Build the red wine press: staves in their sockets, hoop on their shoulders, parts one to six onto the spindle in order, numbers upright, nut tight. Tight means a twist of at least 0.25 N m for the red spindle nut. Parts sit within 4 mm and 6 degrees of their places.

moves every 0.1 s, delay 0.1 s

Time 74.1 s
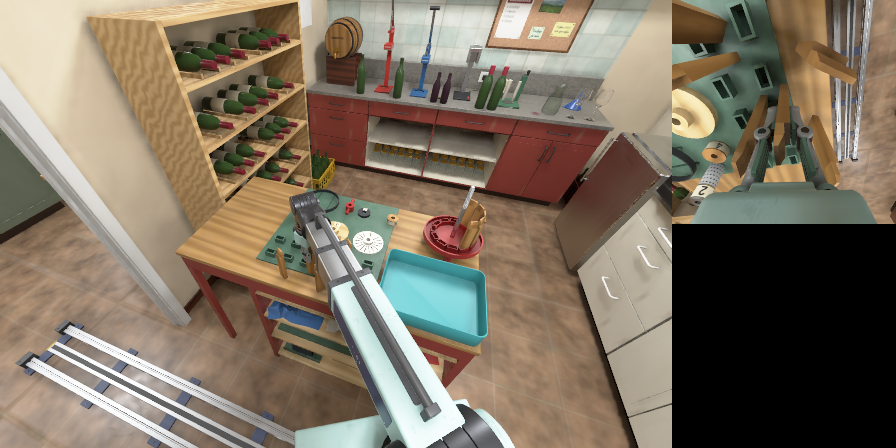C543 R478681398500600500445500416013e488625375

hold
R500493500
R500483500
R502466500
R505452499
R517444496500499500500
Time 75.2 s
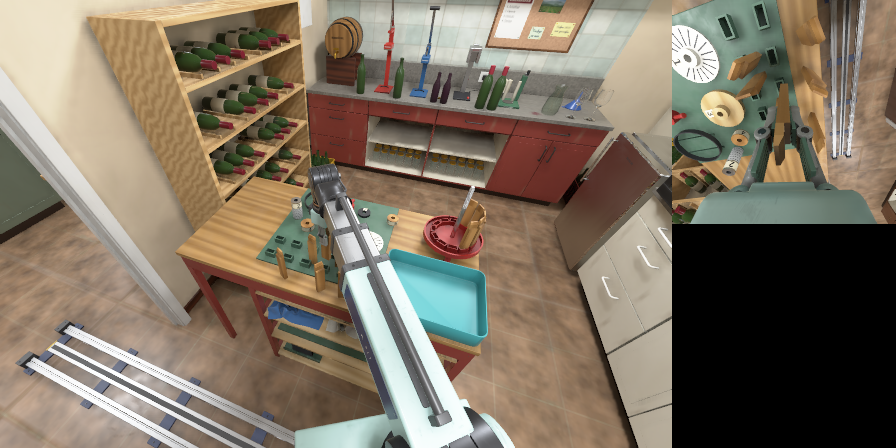C543 R496656395500600501448500414013e501604372

R578497493500496499500
R578498496500496499500
R578497499500496499500
R579498502500496499500
R579498505500497499500
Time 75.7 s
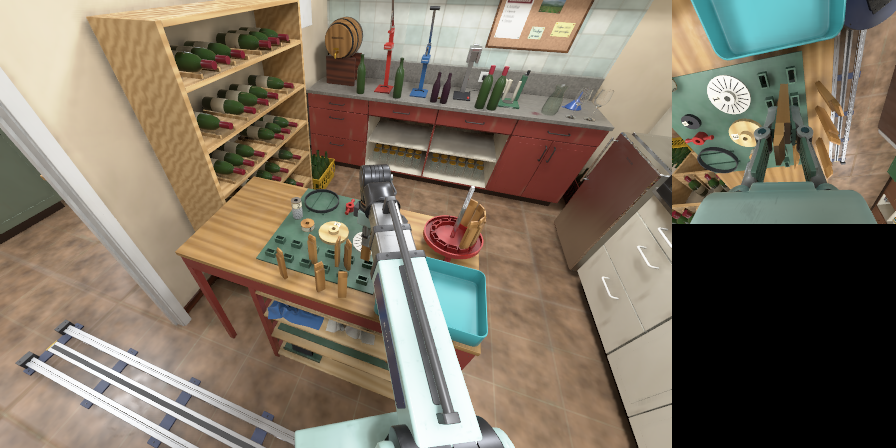C543 R529654393500600500453500412013e528603369

R578498508500497499500
R578497511500496499500
R577497514500496499500
R577498517500496500500
R576498520500496500500
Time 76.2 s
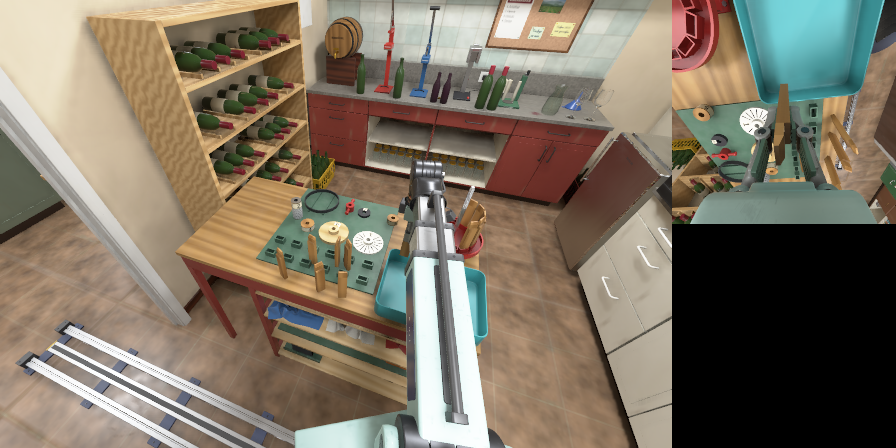C543 R562653397500600500458500409013e556602373

R575498523500496499500
R574497526500496499500
R572497529500497499500
R569499530500497499500
R559509526500497499500
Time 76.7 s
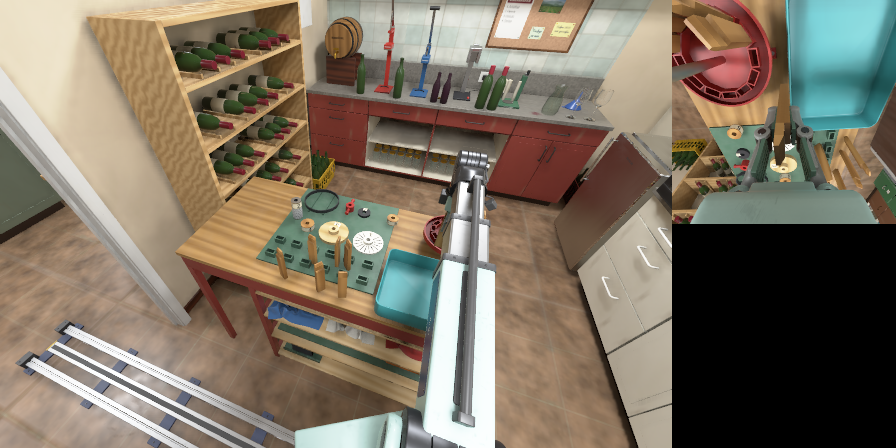C543 R593652408500600500463500407013e583600383

R545519521
R527524513
R513522507500499500500
R505514502
R501507500
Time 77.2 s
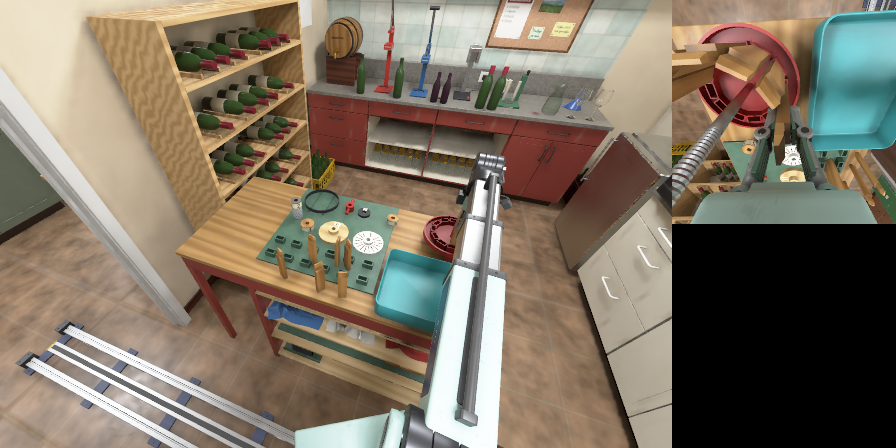C543 R609660415500600500466500406013e598606392

hold
hold
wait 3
R500503501
R500506502
R500512502
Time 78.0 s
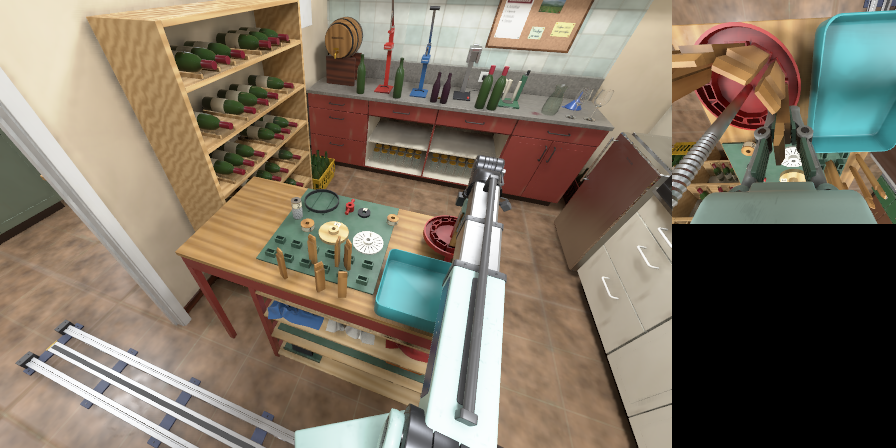C543 R609661415500600500466500406013e599607393

R499515501
R499516500
R500514500
R500511500
R500508500
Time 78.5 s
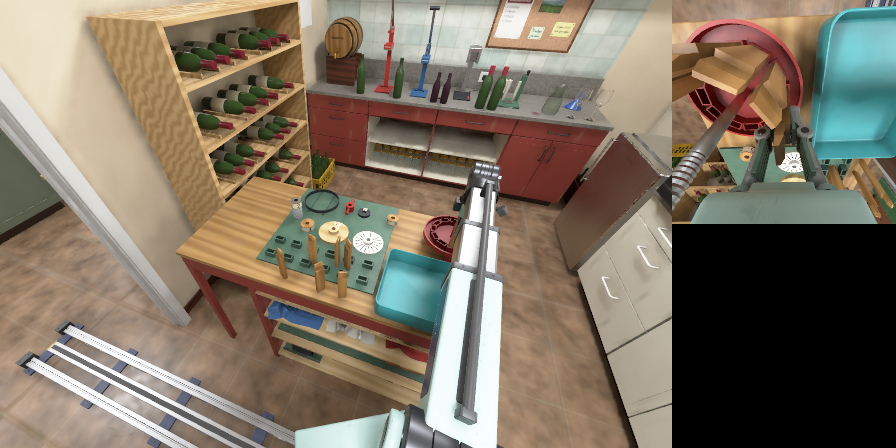C543 R608667415500600500466500406013e598612393

hold
hold
hold
R500501500500500500517
hold
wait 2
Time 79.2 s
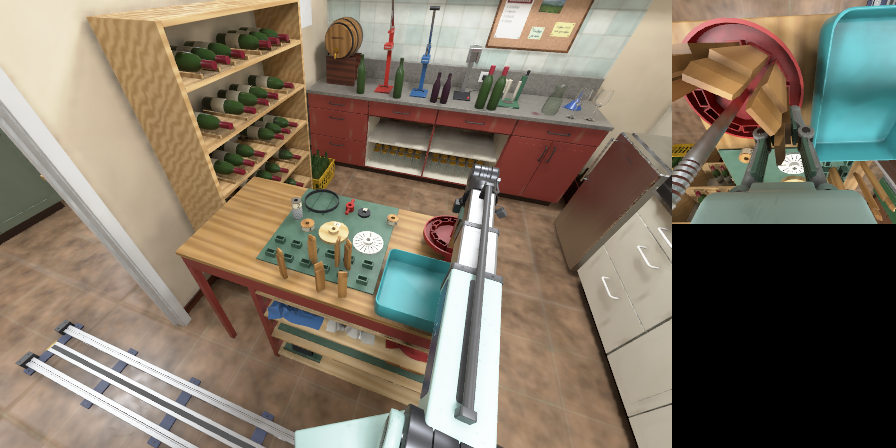C543 R609669415500600500466500406022e599614393

R500500500
hold
R500496500
R500489500
R500475500
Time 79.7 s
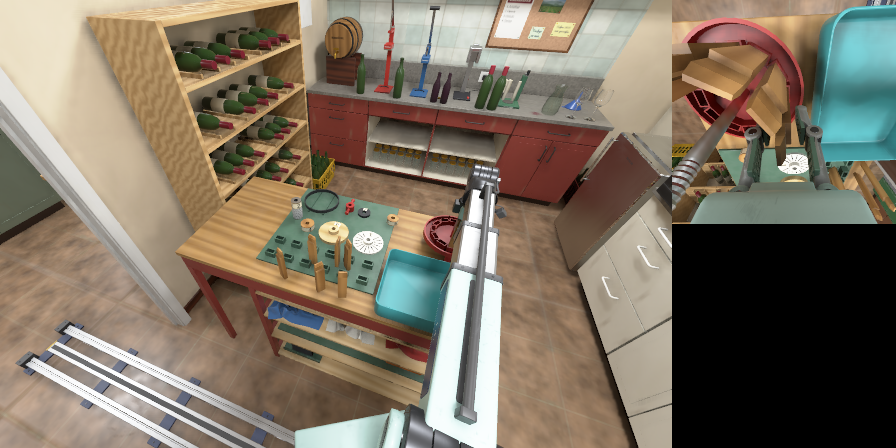C543 R609668415500600500466500406030e599614393

R500459500
R495450499
R485450496500499500500
R469462492500497500500
R452480487500496500500
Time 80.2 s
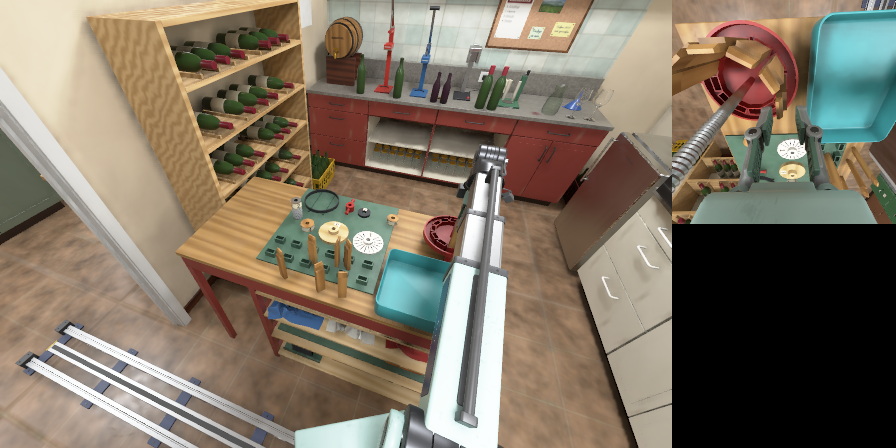C543 R606651415500600500467500406030e597600393

R438497483500494500504
R429507480500494500500
R426511478500493500500
R425513478500493500500
R425513478500493500500
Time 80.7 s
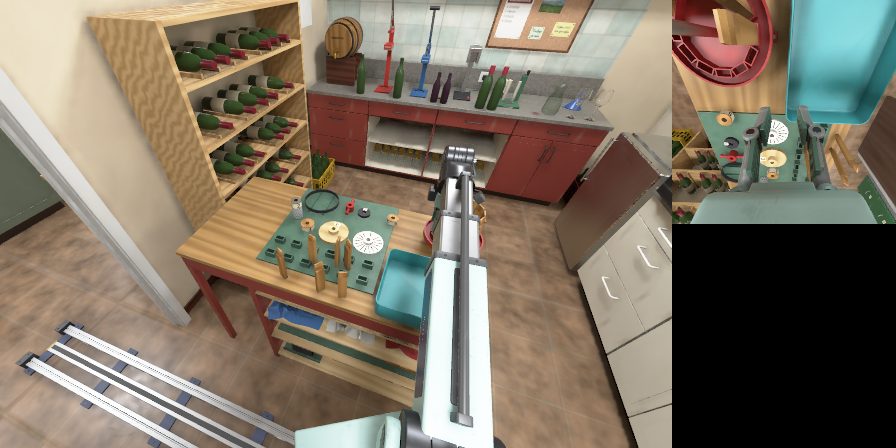C543 R582650408501600500474500404034e575598385

R425513477500493501500
R426512476500493501500
R426512476500493501500
R426512475500493501500
R426512474500494501500
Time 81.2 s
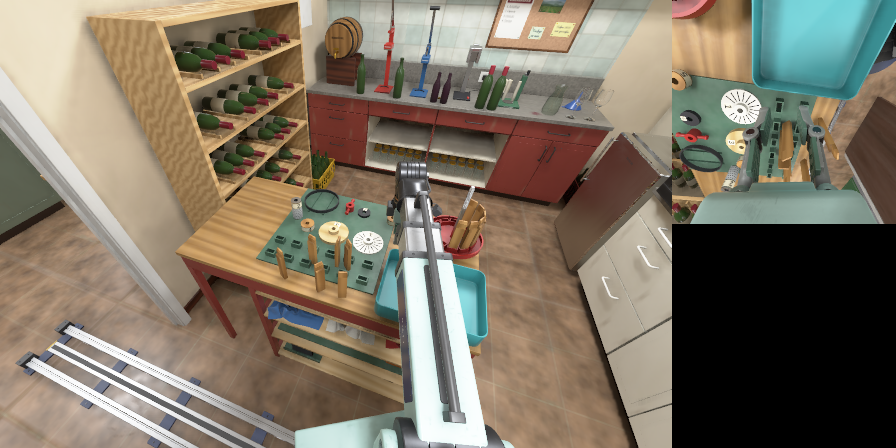C543 R547656397501600500485500401034e548603374

R427513472500494501500
R428513470500493501500
R432512468500493500500
R439511466500493500500
R453509467500495501500
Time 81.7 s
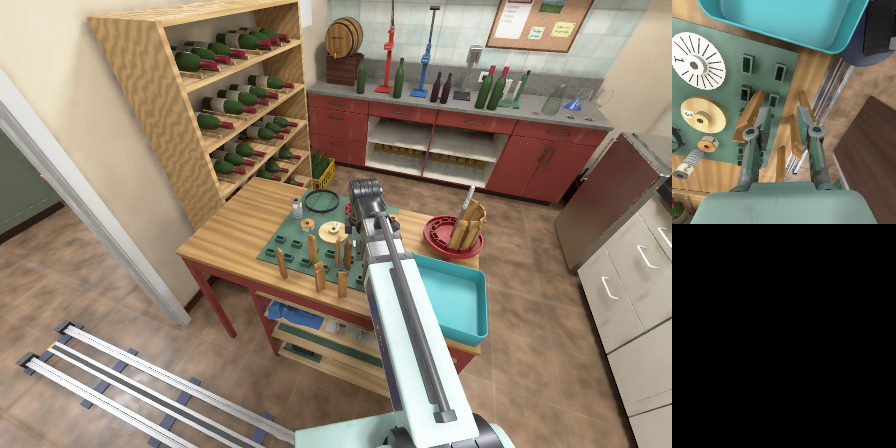C543 R520660386501600501494501400034e523608361

R471507472500496501500
R487504480
hold
R499501496
hold
